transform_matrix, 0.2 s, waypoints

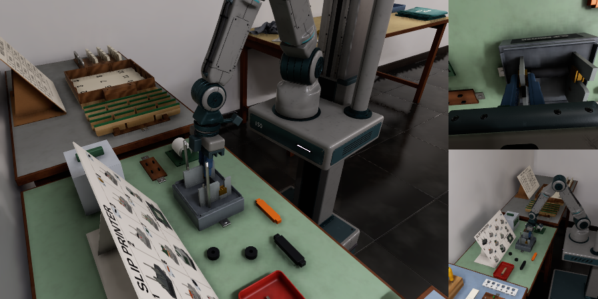R 470 28 81, 10 -1 -99, 11 99 0, 14. Base. Camera 853 615 610, -51 -66 -55, -78 62 -2
matrix: -0.988 0.114 0.105 0.470 0.113 0.994 -0.013 0.028 -0.106 -0.001 -0.994 0.081; gripper: 0.014
base: 0.000 0.000 0.000

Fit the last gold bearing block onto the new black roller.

matrix: -0.988 0.114 0.104 0.470 0.113 0.994 -0.013 0.028 -0.105 -0.001 -0.994 0.080; gripper: 0.000
